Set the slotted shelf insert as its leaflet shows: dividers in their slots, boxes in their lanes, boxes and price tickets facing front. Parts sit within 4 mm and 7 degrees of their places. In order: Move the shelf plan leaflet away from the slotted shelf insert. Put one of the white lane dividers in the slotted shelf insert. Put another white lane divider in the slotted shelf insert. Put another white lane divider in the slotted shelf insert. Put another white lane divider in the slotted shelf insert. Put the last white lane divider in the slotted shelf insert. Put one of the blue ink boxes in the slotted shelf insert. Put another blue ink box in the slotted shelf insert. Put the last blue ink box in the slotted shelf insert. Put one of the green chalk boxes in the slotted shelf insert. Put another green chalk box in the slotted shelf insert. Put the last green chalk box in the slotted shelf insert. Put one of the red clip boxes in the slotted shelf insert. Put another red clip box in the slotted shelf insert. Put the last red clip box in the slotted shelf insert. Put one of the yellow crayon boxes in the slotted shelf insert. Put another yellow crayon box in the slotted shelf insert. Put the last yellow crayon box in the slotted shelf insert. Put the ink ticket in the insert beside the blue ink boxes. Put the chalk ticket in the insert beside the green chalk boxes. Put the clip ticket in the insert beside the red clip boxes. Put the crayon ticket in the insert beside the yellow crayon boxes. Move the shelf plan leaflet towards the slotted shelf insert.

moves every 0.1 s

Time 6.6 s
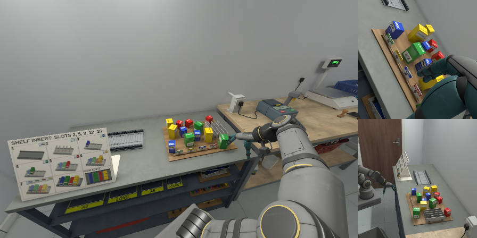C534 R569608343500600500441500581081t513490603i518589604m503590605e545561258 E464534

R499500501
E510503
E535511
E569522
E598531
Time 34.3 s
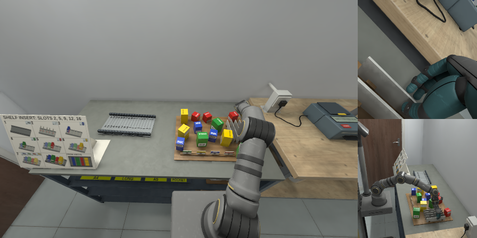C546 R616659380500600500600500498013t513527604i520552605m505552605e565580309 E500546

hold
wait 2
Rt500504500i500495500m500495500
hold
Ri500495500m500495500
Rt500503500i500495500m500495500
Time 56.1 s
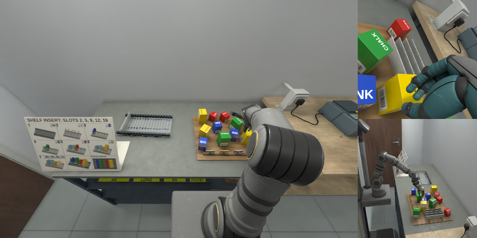C546 R596634356500600500584500555013t512527604i520552605m505552606e547551275 E500546

B498452500
B498461500
B499470500
B499480500
B499491500
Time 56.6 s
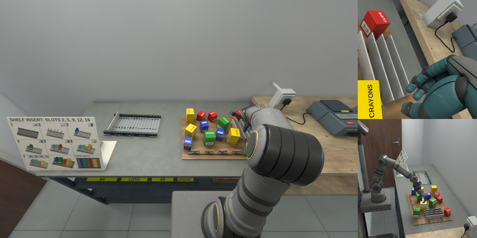C546 R596634356500600500584500555013t512527604i520552605m505552606e547551275 E500546

hold
hold
hold
hold
hold
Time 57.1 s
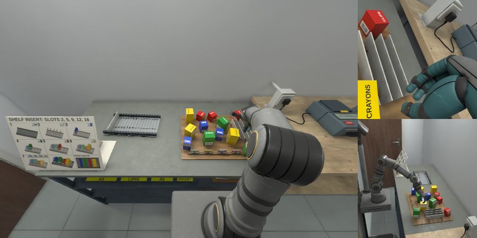C546 R596634356500600500584500555013t512527604i520552605m505552606e547551275 E500546

hold
R512509514500508500500
R524518528500516500500
R534526541500524500500
R538529546500526500500
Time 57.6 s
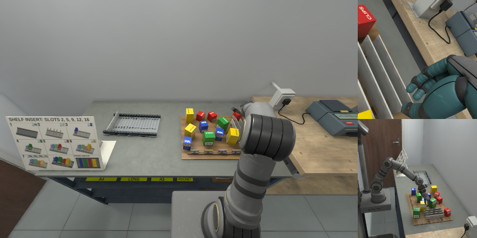C546 R604640366500600500593500537013t512527604i520552605m505552606e549556288 E500546

R538529546500527500500
R537528544501526499500
R531524537501522499500
R525520529501517499500
R515512517501510499500
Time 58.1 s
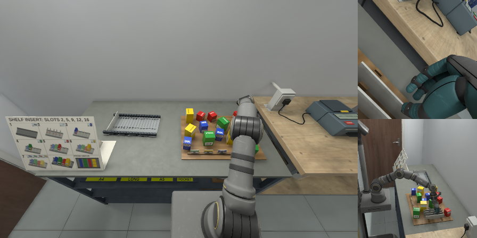C546 R619651383500600500600500503013t512527604i520552605m505552606e557580311 E500546

R507506508501505499500
hold
hold
hold
R500502498500500503500
R499505497500500506500
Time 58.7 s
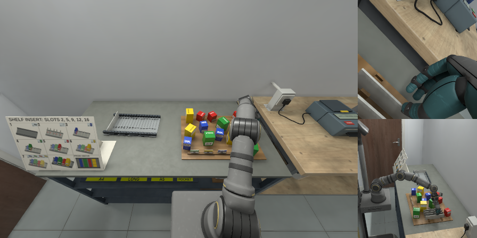C546 R619652384500600500600500500013t512527604i520552605m505552606e559584313 E500546

R500510497
R500514499
R500516500
R500514500
hold
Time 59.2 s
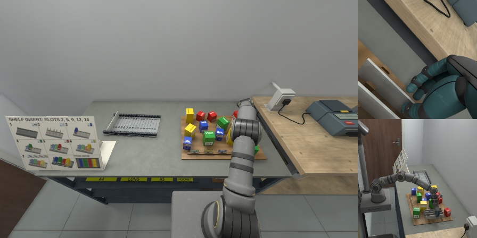C546 R619658383495600500600505500013t512527604i520552605m505552606e560586314 E500546

R500503500
hold
R500500500
hold
Rt500502501i500497500m500497500
Rt500504501i500495500m500494500
Ri500495500
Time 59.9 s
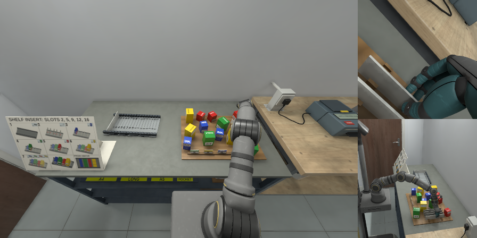C546 R619659383495600500600505500009t512528605i520550605m505549606e560586314 E500546

Rt500506500i500495500m500494500
Rt500507500i500495500m500495500
Rt500506499m500498499
Rt501508497i499497498m500496497
Rt502514494i498495497m499493496
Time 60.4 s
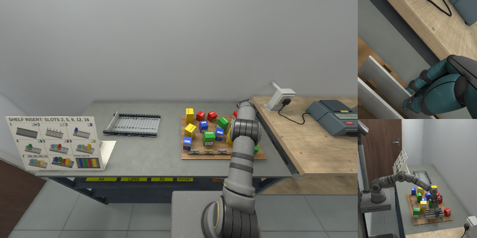C546 R619659383495600500600505500000t512533605i521545606m505545606e560586314 E500546

Rt502518492i497493496m499491495
Ri498493497
Ri498492497m499490495
hold
Rm500490495
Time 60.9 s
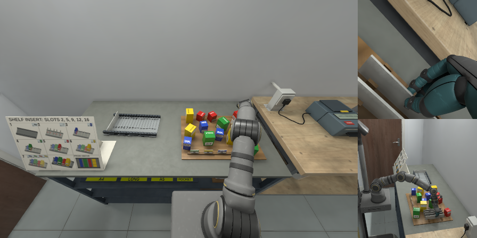C546 R619659383495600500600505500000t512534604i519545605m503544605e560586314 E500546

hold
R500497500
R500482500
R497466500500498500500
R484452500500489500500
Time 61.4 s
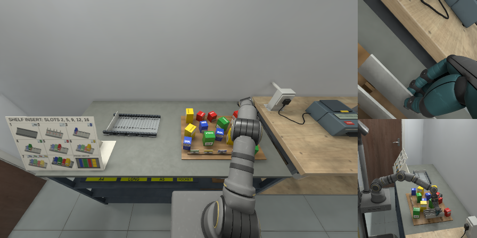C546 R619654383495600500600505501000t512534604i519544605m506544605e560584313 E500546

R468449501500478500500
R454455501500469500500
R448464500500464500500
R444473499500462500500
R442478498500462499500
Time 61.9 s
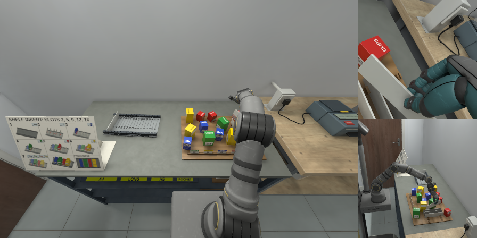C546 R600635383496600499589504545000t512534604i519544605m506544605e552564299 E500546

R439482497500462499500
R438484496500462500500
R437486495500462500500
R437487493500462500500
R436489491500462500500
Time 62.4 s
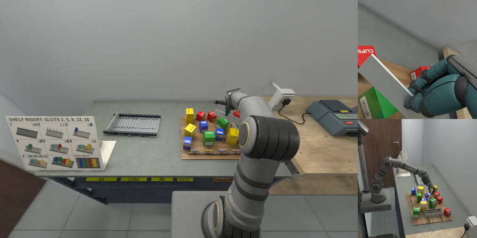C546 R571628381499600498548502588000t512534604i519544605m506544605e548555285 E500546

R435490489500462501500
R435492487500462501500
R434493486500462501500
R434494484500462501500
R434495482500462502500
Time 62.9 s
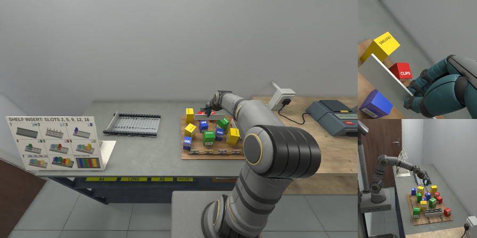C546 R542624375501600498490502600000t512534604i519544605m506544605e547551276 E500546

R435497480500461502500
R436498478500461502500
R437500476500461502500
R439503475500462502500
R443510475500464502500e505503511
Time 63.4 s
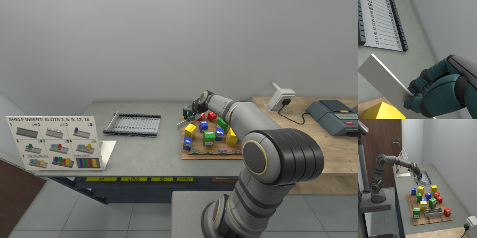C546 R515624366501600500440501580000t512534604i519544605m506544605e545550274 E500546

R450516477500468502500
R468513485500479502500
R485506493
Ri499493497
hold
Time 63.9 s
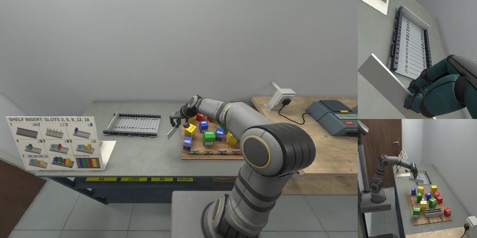C546 R499628358500600500416500554000t512534604i520544605m506544605e547552278 E500546

hold
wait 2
R501500501
hold
hold
Ri498494498m498490494 B500502500
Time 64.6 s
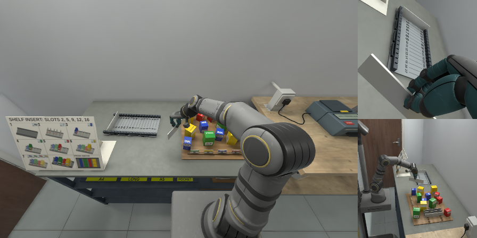C546 R499629358499600500416499554000t512534604i520544605m506544605e547552278 E500546

B499510500
B498521500
Ri498492497m501492496 B498533500
B497543500
B496551500
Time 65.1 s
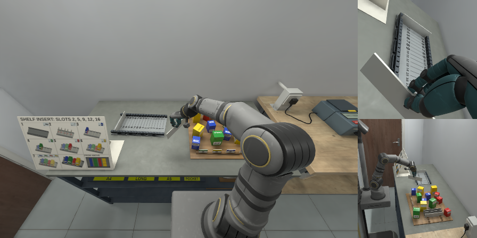C546 R499629358499600500416499554000t512534604i520545606m504544605e549552278 E500546

B496558500
B496563500
R499500501 B495567500
Rt501516493 B495568500
B495567500
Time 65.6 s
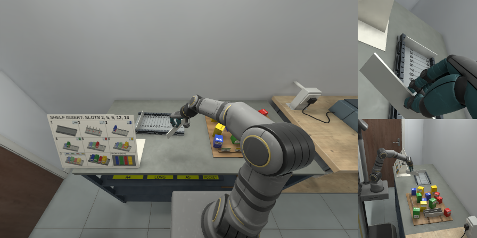C546 R499629358499600500416499554000t512534604i520545606m504544605e551552279 E500546

B495564500
B496560500
B496553500
B497544500
B497534500
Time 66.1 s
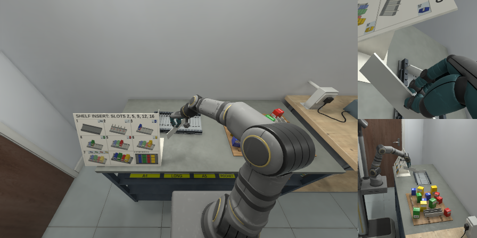C546 R499628358500600500416499554000t512534604i520545606m504544605e550552279 E500546

B498524500
B499513500
Rt500516494
hold
hold
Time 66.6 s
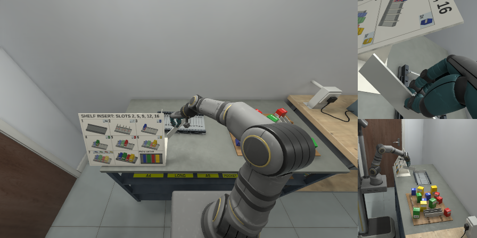C546 R499629358499600500416499554000t512534604i520545605m504544605e547552278 E500546

hold
hold
hold
B502500500
B510498500
B523496500
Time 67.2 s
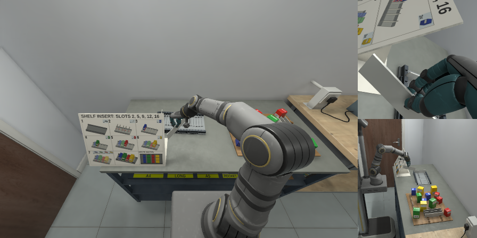C545 R499628359499600500416499554000t512534604i520545605m504544605e548552280 E500546

B531496499
B526497499
B513498500
hold
hold
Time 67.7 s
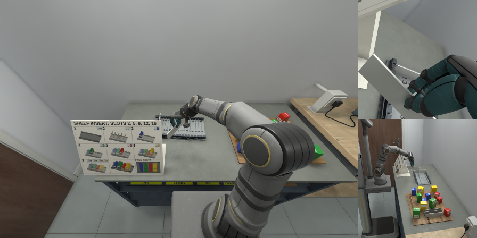C546 R499629358499600500416499554000t512534604i520545605m504544605e547552278 E500546

hold
hold
R493510516501493501500
R484521531501485502500
R477531545501479503500
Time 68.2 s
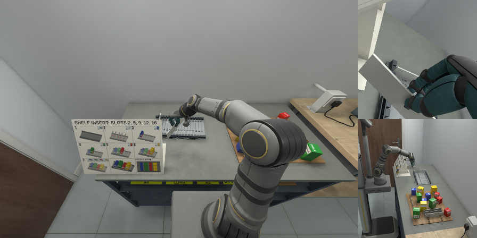C546 R496631363498600501412498547000t512534604i520545605m504544605e550555287 E500546

R475535550501476503500
R474536550502476504500
R475535548502477504500
R479531541502481503500
R484525532501485502500
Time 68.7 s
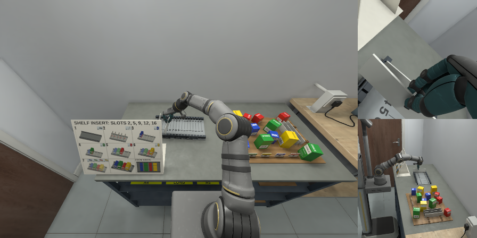C546 R485647384493600500401493513000t512534604i520545605m504544605e546582315 E500546

R491515519501491501500
hold
hold
hold
hold
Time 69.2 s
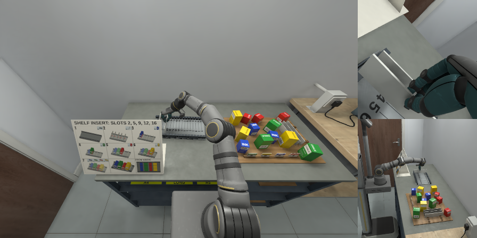C546 R482651389492600500400492505000t512534604i520545605m504544605e541592319 E500546

hold
hold
Rt500515493i498491496
R500499499
hold
hold
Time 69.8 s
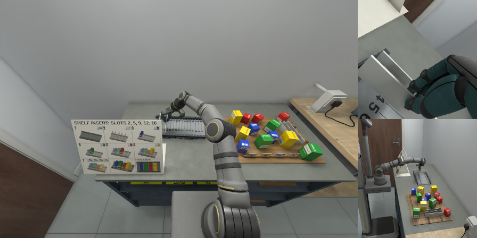C546 R482651389492600500400492505000t511534604i520544605m504544605e541592319 E500546

R501499500t500516494i499493497
hold
R501500500500500501500
R502502500501500503500
R503504500501500505500
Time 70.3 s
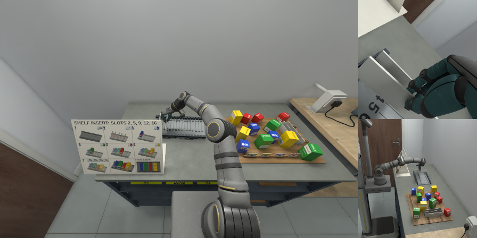C546 R482651389490600501401490505000t511533604i521544605m504544605e542592319 E500546

R504505499501501506500
R504506499501501506500
R503506499501501506500
R502505500501501505500
R502505500
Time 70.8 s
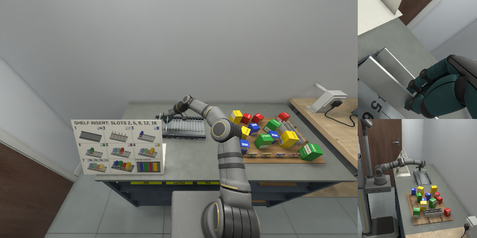C546 R483654389482598503402482507000t511533604i521543605m504544605e547592319 E500546

R502504499500500501500
R503502499
R504500500500500499500t502516493m500491495
R504500501500500498500
R501500501500500496500
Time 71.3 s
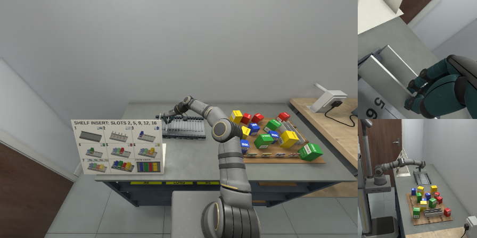C546 R484655389483599503402483507000t511533604i521544605m503544605e548593319 E500546

R498500502499500494500
R495501502499500492500
R494501502500500491500
R495501501500500493500
R496501500500500495500
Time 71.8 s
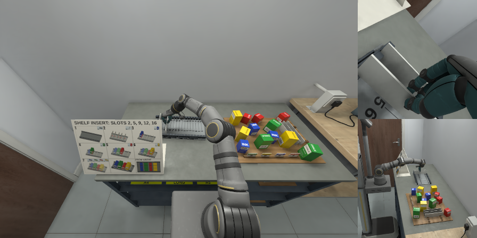C546 R483656389494600502400494507000t512533604i521544605m503544605e542593320 E500546

R500502500500500499500
R503504499501500502500
R504505499501500503500
R502505500
R501506500500500501500
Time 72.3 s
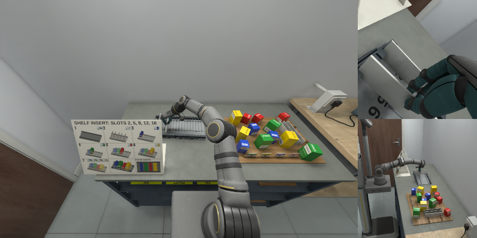C546 R483657389493600502400493507000t511533604i521544605m503544605e543593320 E500546

R501507500
hold
hold
hold
Rt501514495
Rt500506498i499497499m501497498
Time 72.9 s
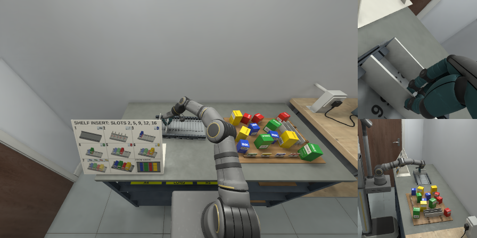C546 R483659389492600502401492507000t511533604i521544605m503544605e543594320 E500546

Rt500499500i500501500m500501500
Rt500499500
Rt500499500i500502500m499502500
Rt500498500i500502500m499502500
Rt500496500i500505500m499505500
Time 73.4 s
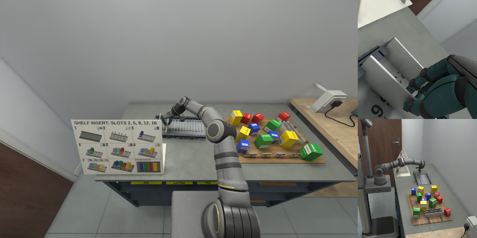C546 R483659389492600502401492507003t511531604i521546605m503546605e543594320 E500546

Rt501496500i500505500m501505500
Ri500505500
Rm502502500
Rm502501500
Ri499501500
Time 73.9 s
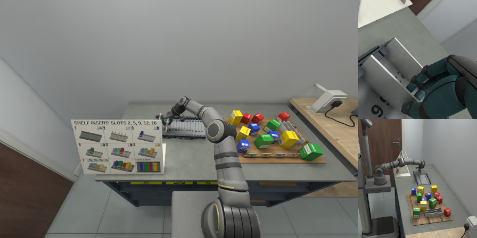C546 R483659389492600502401492507012t512527604i521552605m504551605e543594320 E500546

Rm501501500
hold
hold
R501484500
R504468499500502500500
R520459495500512500500
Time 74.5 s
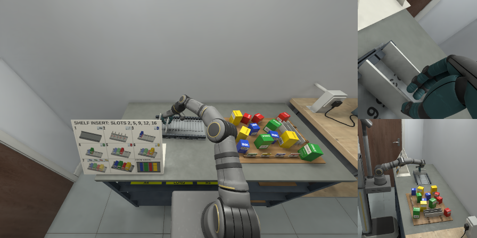C546 R483656389492600502401492507013t512527604i520552605m505552605e543591319 E500546

R538463489499523500500
R552471484499532500500
R557478482499535499500
R559484482499536499500
R559488482498536499500
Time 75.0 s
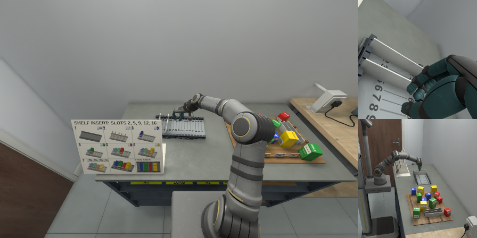C546 R504642383494600505414493551013t512527604i520552605m505552605e555567302 E500546

R559490483498536499500
R558491483498536499500
R558491483498536499500
R559492483498536499500
R559492484498536499500
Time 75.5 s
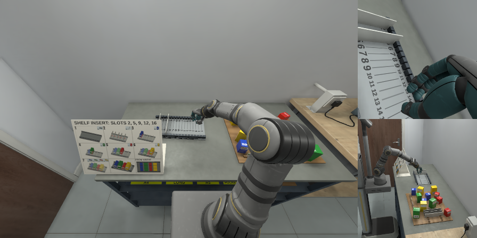C546 R531637375498600505455495589013t512527604i520552605m505552605e553554283 E500546

R559493484498536500500
R558493484498536500500
R559494484498536500500
R559494484498536499500
R559495484498537499500
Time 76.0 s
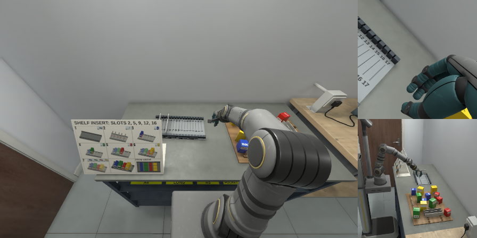C546 R558634368500600503511497599013t512527604i520552605m505552605e547550273 E500546

R559496484498537499500
R559497484499537500500
R560498485499536500500
R560499485498536500500
R559502485498535500500
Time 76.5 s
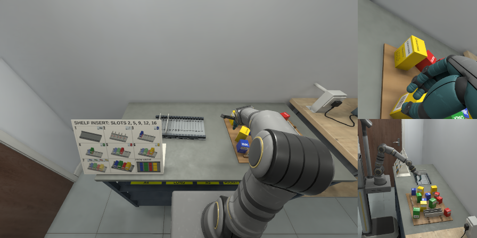C546 R584633360499600501563500577013t512527604i520552605m505552605e547550272 E500546

R554504486498533499500
R536504491499522499500
R518502496499511499500
hold
hold
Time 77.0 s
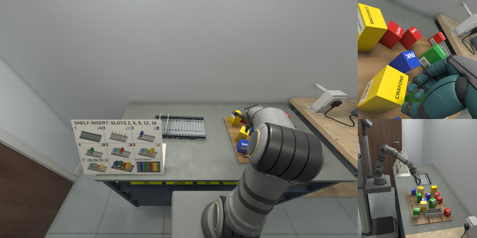C546 R599634356499600500584501554013t512527604i520552605m505552605e549551276 E500546

hold
hold
R500500501
R500501501
R500501502
hold
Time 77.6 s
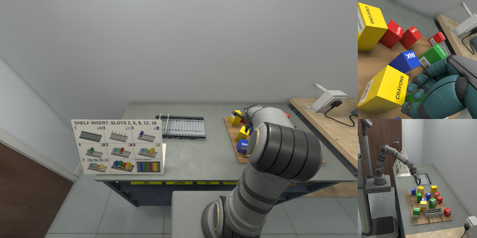C546 R599635357499600500584500554013t512527604i520552605m505552605e549551277 E500546

R500500501
hold
hold
B500497500
B499489500
B498477500
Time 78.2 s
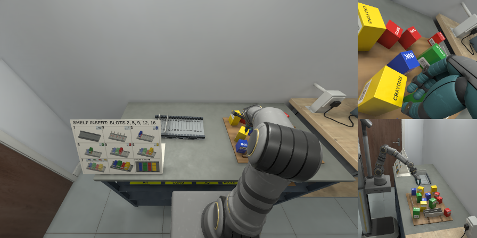C546 R599635357500600500584500554013t512527604i520552605m505552605e548551277 E500546

B497464499
B496453499
B496445499
B495439499
B495435499
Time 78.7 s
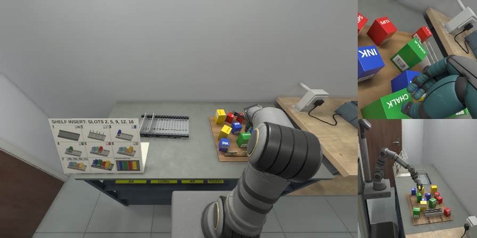C546 R599635357500600500584500554013t512527604i520552605m505552605e545551277 E500546

B495434499
B495436498
B495440498
B495446499
B496455500
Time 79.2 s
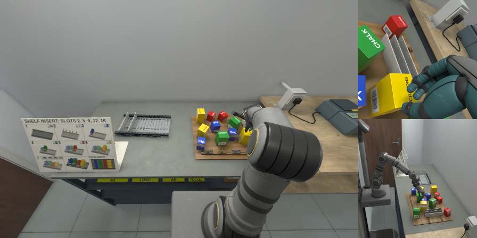C546 R598635357499600500584501555013t512527604i520552605m505552605e546552277 E500546

B497466500
B499479499
B500491499
hold
hold
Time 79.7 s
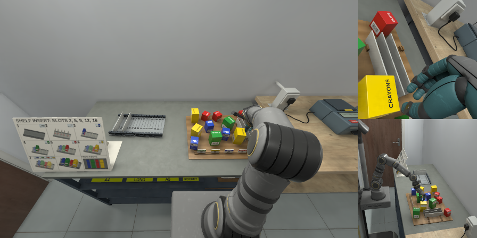C546 R598635357499600500584500555013t512527604i520552605m505552605e549551277 E500546

hold
hold
hold
hold
R514499516500509500500
R528499533500518500500
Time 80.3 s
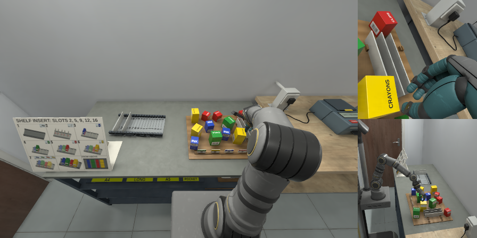C546 R599635357499600500584500554013t512527604i520552605m505552605e549552279 E500546

R541507548500526500500
R545517552500529500500
R544528551500529499500
R539535546500527499500
R529538534501520499500
